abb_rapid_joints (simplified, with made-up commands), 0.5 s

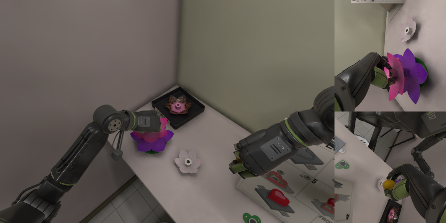R joints 82 69 -77 136 108 -70 -74, 305 -167 1020, 39 7 -92, -63 75 -21, 28, tips 15 26 124, 24 68 125, 6 69 125, -10 43 56, -22 41 51. L joints 16 26 -23 117 43 -71 -56, 469 115 888, 52 8 -85, -15 99 0, 12, tips 15 -27 124, 16 -62 125, 7 -45 63, -10 -42 56, -22 -42 51. Torso joints 452. Base. Head 7 49. Camera 100 8 1418, 66 8 -75, 12 -99 0
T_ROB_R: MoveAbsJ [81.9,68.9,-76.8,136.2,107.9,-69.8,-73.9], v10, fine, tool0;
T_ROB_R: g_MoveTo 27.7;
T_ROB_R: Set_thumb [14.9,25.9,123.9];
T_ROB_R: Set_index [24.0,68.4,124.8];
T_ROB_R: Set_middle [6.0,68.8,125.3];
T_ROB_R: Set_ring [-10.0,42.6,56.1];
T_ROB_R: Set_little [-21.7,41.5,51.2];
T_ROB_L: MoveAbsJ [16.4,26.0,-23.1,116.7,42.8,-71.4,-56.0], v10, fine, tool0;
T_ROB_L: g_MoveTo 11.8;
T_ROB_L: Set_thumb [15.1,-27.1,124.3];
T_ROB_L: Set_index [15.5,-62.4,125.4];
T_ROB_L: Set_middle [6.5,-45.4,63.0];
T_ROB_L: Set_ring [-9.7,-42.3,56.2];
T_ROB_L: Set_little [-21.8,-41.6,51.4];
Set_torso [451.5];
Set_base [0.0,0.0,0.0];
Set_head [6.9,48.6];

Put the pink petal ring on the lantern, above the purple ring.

T_ROB_R: g_MoveTo 13.2;
T_ROB_R: Set_thumb [17.1,39.9,120.9];
T_ROB_R: Set_index [22.0,60.0,122.7];
T_ROB_R: Set_middle [6.5,63.2,123.8];
T_ROB_R: Set_ring [-10.0,42.3,56.2];
T_ROB_R: Set_little [-20.9,40.6,51.8];
T_ROB_L: MoveAbsJ [13.9,26.0,-24.0,113.8,41.9,-66.9,-58.4], v60, fine, tool0;
T_ROB_L: g_MoveTo 0.0;
T_ROB_L: Set_thumb [18.0,-46.1,119.3];
T_ROB_L: Set_index [18.2,-45.9,119.6];
T_ROB_L: Set_middle [6.5,-45.4,62.9];
T_ROB_L: Set_ring [-10.7,-43.3,55.2];
T_ROB_L: Set_little [-21.8,-41.5,50.4];
Set_base [0.0,-0.1,0.0];
